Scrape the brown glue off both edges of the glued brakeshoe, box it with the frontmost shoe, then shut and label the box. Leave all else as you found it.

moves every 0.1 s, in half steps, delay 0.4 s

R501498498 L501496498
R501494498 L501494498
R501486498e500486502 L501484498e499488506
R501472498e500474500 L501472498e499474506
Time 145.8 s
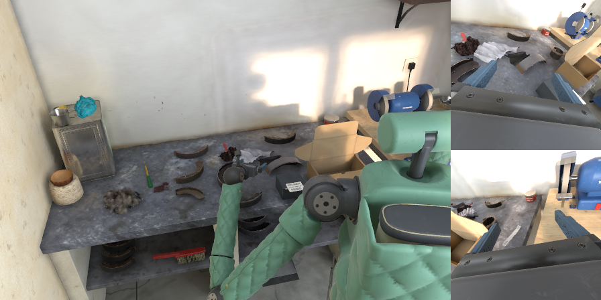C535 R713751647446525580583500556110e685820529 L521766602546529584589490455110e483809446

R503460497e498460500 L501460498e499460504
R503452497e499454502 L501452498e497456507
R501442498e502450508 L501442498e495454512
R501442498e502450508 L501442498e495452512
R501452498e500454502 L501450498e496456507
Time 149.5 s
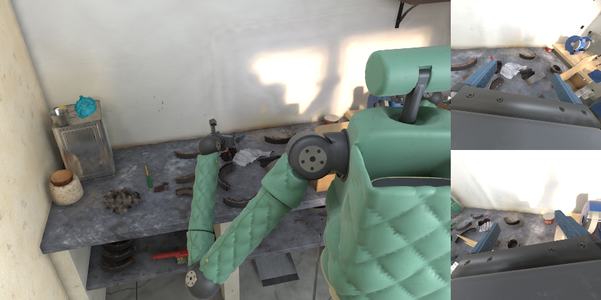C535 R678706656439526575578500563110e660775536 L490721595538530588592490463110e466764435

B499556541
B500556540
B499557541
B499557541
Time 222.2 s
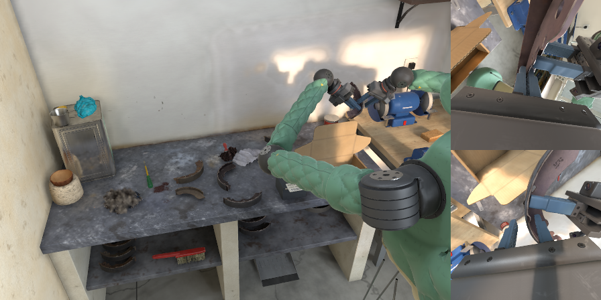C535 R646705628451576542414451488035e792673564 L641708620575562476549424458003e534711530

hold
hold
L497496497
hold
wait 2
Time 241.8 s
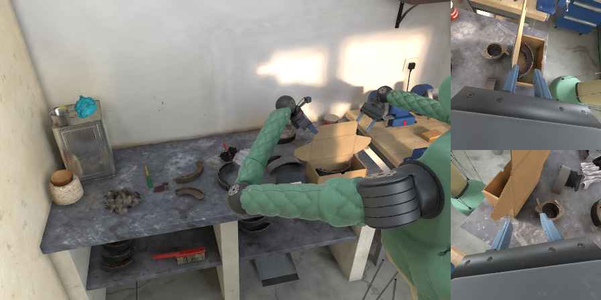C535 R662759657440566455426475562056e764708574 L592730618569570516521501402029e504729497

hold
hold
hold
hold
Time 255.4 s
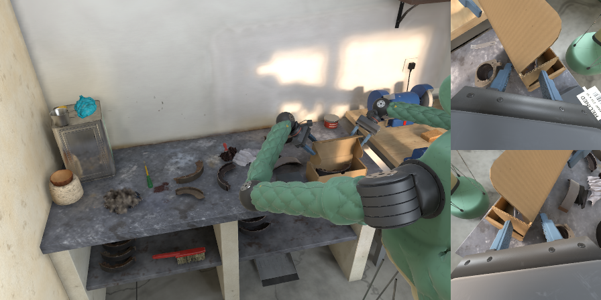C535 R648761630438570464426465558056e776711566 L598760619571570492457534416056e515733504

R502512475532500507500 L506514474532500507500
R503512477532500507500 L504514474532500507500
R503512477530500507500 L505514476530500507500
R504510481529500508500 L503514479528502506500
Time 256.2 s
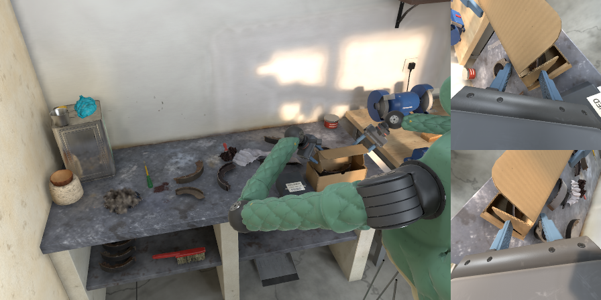C535 R650766621431572497431437536056e792708554 L600765610563573526453563438056e504741486

hold
hold
L483478488
L466458477500500500492
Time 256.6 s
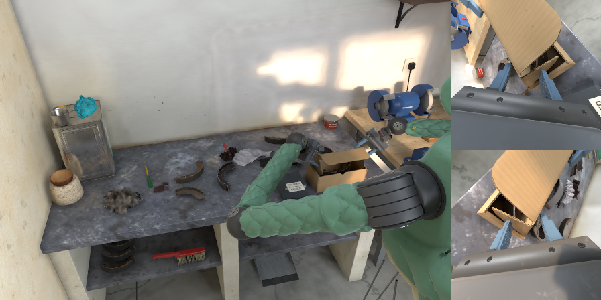C535 R650767619430571504433431528056e796708551 L601767608562571534452569446056e503743480

L458438471497494495495
R499496494502500501490 L466434469493486489492e481492480
R507492496502500501490 L492448477488480484493
R516486498500500500490 L515464486485476481492
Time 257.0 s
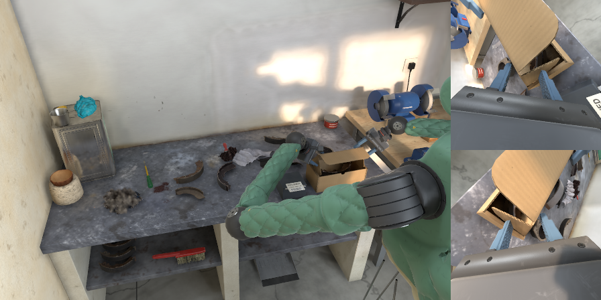C535 R650768619429571504433432529057e796708551 L598765607562571534452569446056e502743480

R522484499500500500490 L529476493485474481491
R520486499500500500500 L529478493485472481500
R512490497500500500493 L527480494485472479492
R503494497 L527478494485472479500
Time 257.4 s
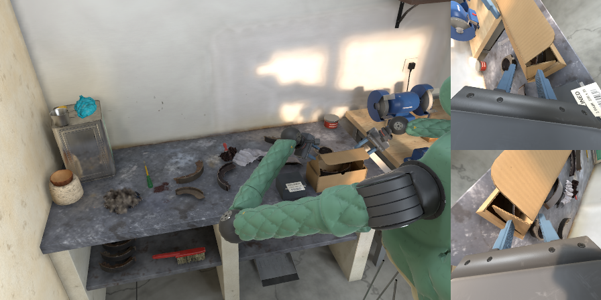C535 R651767619429570505433431528047e796708550 L594754602564568537464569437038e496740474

L525478494487472479492
L525476492487472479500
L527478492485472479493
L527482494485472479500
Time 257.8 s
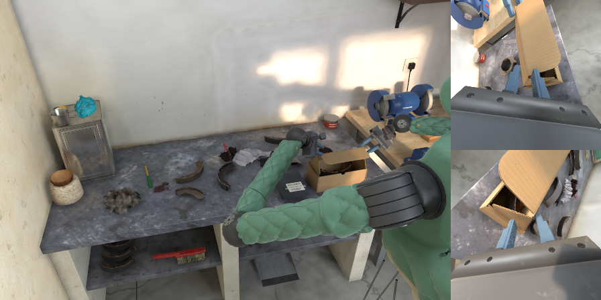C535 R654765620429570505434431528040e799706549 L600750601565563542488564424024e499744473

L527486494485474481497
L527490492485474481500
L525494492485472479500
L525496494487472479500
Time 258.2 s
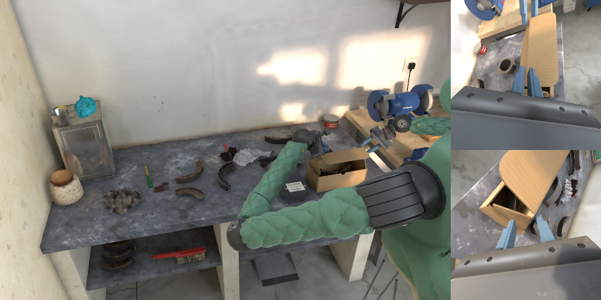C535 R654765620429570505434431528040e799706549 L606746600565558549513555418008e503749472

L527500494487472479500
L525502492485472481500
L525504492485472479500
L525504492485472479500
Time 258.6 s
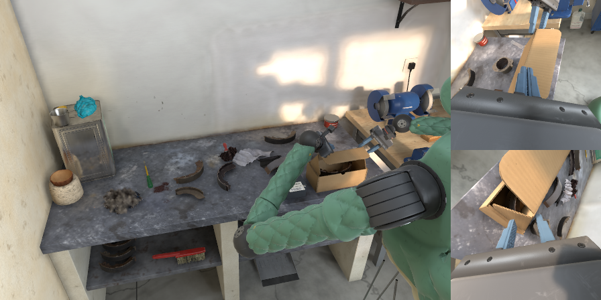C535 R654765620429570505434431528040e799706549 L611745599563554556537542417000e508756470

L525504492485472481500
L525504492485472481500
L525504492487472480500
L523502492487474480500
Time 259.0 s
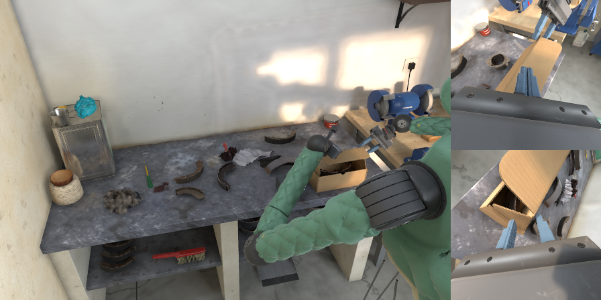C535 R654765620429570505434431528040e799706549 L617746598559551562558527423000e518765468

L519502493488478482500
L513502495491484488500
L507500496494490493500
hold
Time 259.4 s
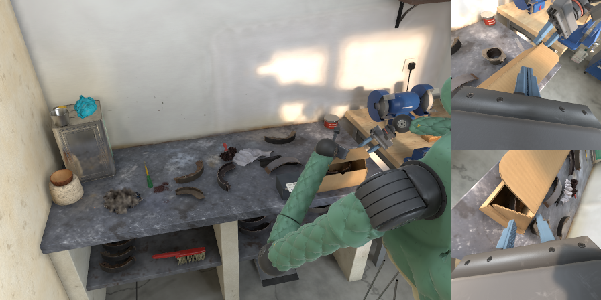C535 R654765620429570505434431528040e799706549 L622747597554550567573512433000e530774465

hold
hold
hold
hold
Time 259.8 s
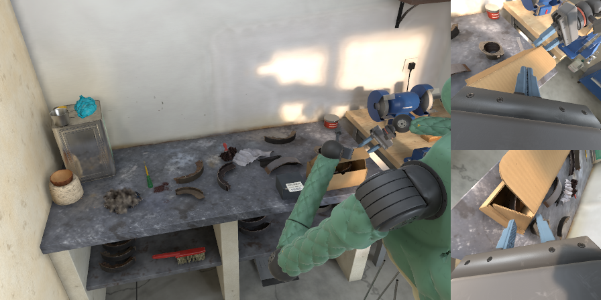C535 R654765620429570505434431528040e799706549 L625748597550550570581499442000e539779462

L500498498
R497498497
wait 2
R498498492 L500510492
R498498490 L499522488
R496496491 L503532485
L508536484
L513538485
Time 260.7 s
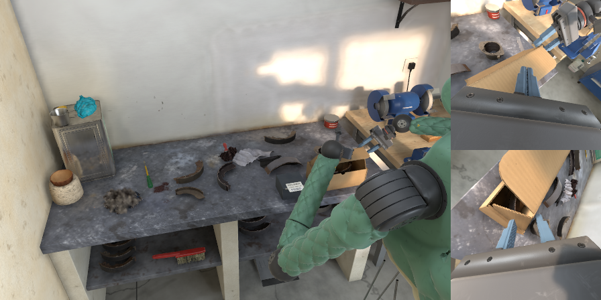C535 R654765620429570505434431528040e799706549 L625748597550550570581500442000e539779463

R499498494502498500500 L513536487
R499500494 L509536494
R499500494502500500500 L504538501
R499500496504500501500 L500536508
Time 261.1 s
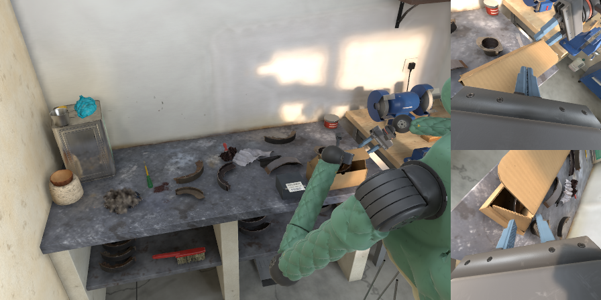C535 R654765619429570505434431529040e799706549 L626753595550550570581500442000e540781458

R499500496506500501500 L497536513
R501500494506500501500 L495534515
R500500492506500501500 L495532515
R500502492509500502500 L494528516
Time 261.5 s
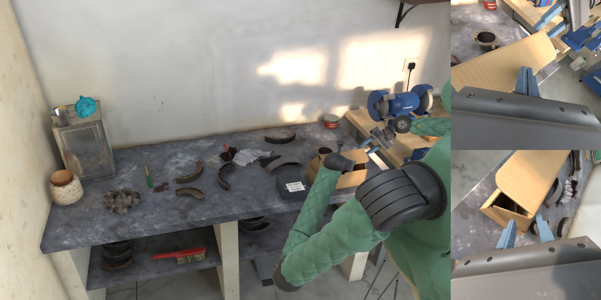C535 R654765618429570505434431528040e799706549 L628762594550550570581500442001e542783454

R501504494509500502500 L493528514
R502506491511500502500 L490528509
R500506490513500503500 L490528502
R499508488517500504500 L489524498
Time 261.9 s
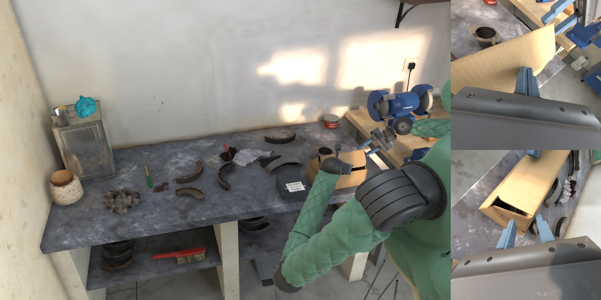C535 R654766618429570508434429525040e800706548 L628769597551550570581500442000e542784454

R499510488519500504500 L491522498
R502510489519500504500 L493518497
R502510489517500504500 L495512497
R502512489517500504500 L495508495
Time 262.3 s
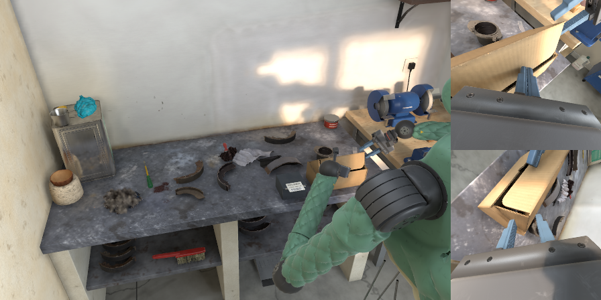C535 R655767616427567514435426519040e801706546 L627776599551550570581499442000e542784453

R501514487519500504500 L496504493
R502514489517500504500 L500506490
R500510490515500503500 L501506487
R500508492511500502500 L504506481
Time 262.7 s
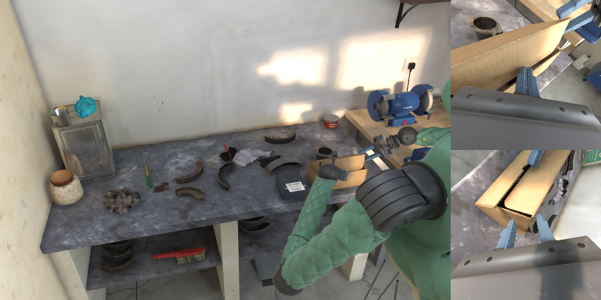C535 R655770615425563522438422509040e804707543 L626780599551550570581499441000e542784451

R499504494506500501500 L504502474
R499502494 L503502479
hold
L501502494498500500497
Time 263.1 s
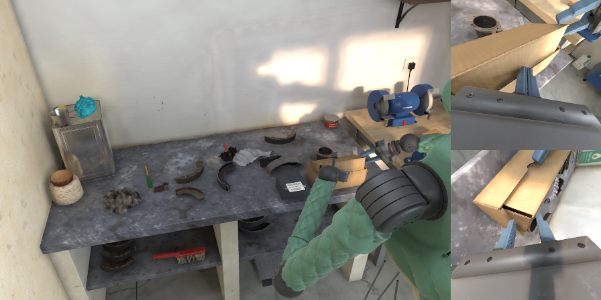C535 R655773613424557530440420499041e805709540 L626780597551550570581500442000e542785449

hold
hold
L501502496498500500500
hold
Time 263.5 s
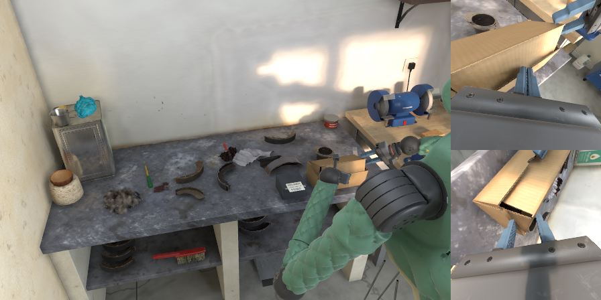C535 R655774613423556532441420497040e805710539 L626780594550549571581500442001e542785447

hold
R498470511 L489480478
R496444526500500500497 L476458458498500499510
R491432531492504500500e490480525 L457436442497500497507
